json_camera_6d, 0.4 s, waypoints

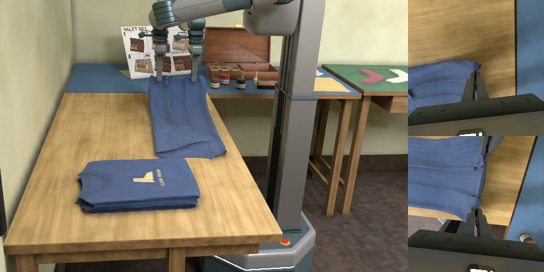R -49 -270 2238, -6 92 40, -14 -40 91, 7. L -208 -270 2214, -6 91 40, -14 -40 90, 5. Base. Camera 710, 5 -93 -37
{"right": {"position": [-0.049, -0.270, 2.238], "rotation": [-0.988, 0.004, -0.152, -0.141, -0.399, 0.906], "gripper": 0.007}, "left": {"position": [-0.208, -0.270, 2.214], "rotation": [-0.989, 0.000, -0.151, -0.138, -0.405, 0.904], "gripper": 0.005}, "base": [0.000, 0.000, 0.000]}

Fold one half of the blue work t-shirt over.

{"right": {"position": [-0.040, -0.313, 2.173], "rotation": [-0.989, 0.004, -0.151, -0.136, -0.467, 0.874], "gripper": 0.006}, "left": {"position": [-0.199, -0.314, 2.149], "rotation": [-0.989, 0.003, -0.151, -0.135, -0.467, 0.874], "gripper": 0.000}, "base": [0.000, 0.000, 0.000]}
